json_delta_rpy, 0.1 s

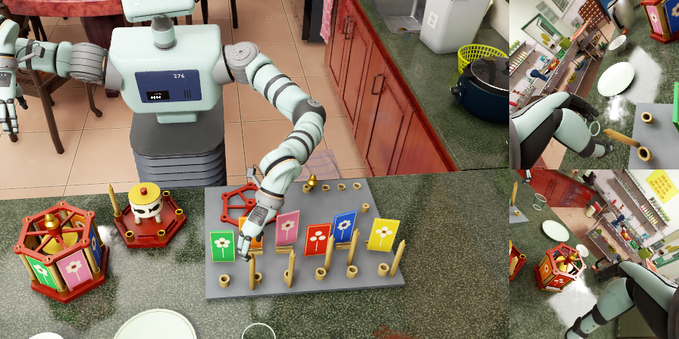R 387 -340 354, 0 0 -100, 100 0 0, 81, tips 13 -10 103, 18 89 104, 3 90 105. L 690 207 181, 0 0 -100, -80 60 0, 44, tips 13 -11 105, 18 -67 106, 4 -67 105. Base. Camera 1349 159 1036, -73 6 -68, 8 100 0

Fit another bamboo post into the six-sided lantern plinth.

{"left": {"position": {"x": 0.3, "y": 1.4, "z": -11.4}, "rotation": {"roll": 0.0, "pitch": 0.0, "yaw": -0.5}, "grip": 0.47, "thumb": {"thumb_x": 0.2, "thumb_y": -4.5, "thumb_z": 0.0}, "index": {"index_x": 0.0, "index_y": 4.9, "index_z": 0.0}, "middle": {"middle_x": -1.1, "middle_y": 3.5, "middle_z": 1.2}}}
